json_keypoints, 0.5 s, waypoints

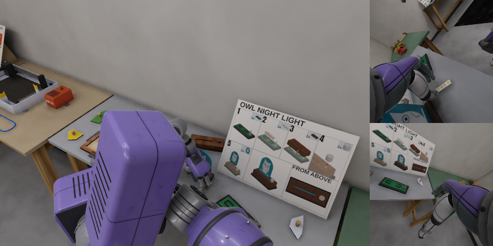R 355 -10 244, 0 0 -100, 100 0 0, 96, tips 15 -12 123, 21 106 124, 4 106 125, -13 107 122. L 418 315 57, 14 4 -99, -30 95 0, 30, tips 15 -25 124, 24 -69 125, 7 -69 125, -10 -40 65. Base. Camera 145 -329 892, 26 74 -62, 94 -35 -2
{"right": {"points": [355.3, -9.7, 364.4, 297.4, -9.8, 244.3, 413.4, -9.9, 244.4], "thumb": [14.9, -12.0, 123.1], "index": [21.1, 105.6, 124.2], "middle": [3.9, 106.3, 125.3], "ring": [-12.5, 106.7, 121.6]}, "left": {"points": [401.0, 310.5, 175.9, 410.7, 339.0, 57.1, 425.8, 291.8, 57.4], "thumb": [15.1, -24.6, 124.2], "index": [23.8, -68.9, 125.3], "middle": [6.7, -69.4, 125.4], "ring": [-10.1, -40.2, 65.5]}, "base": [0.0, 0.0, 0.000]}

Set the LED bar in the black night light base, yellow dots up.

{"right": {"points": [355.0, -9.8, 364.5, 297.1, -9.9, 244.4, 413.1, -9.9, 244.5]}, "left": {"points": [401.1, 309.9, 161.8, 411.7, 338.4, 43.1, 426.5, 291.3, 43.4], "thumb": [15.2, -24.0, 124.3], "index": [23.8, -68.4, 125.2], "ring": [-10.2, -40.2, 66.2]}, "base": [0.1, 0.0, 0.000]}
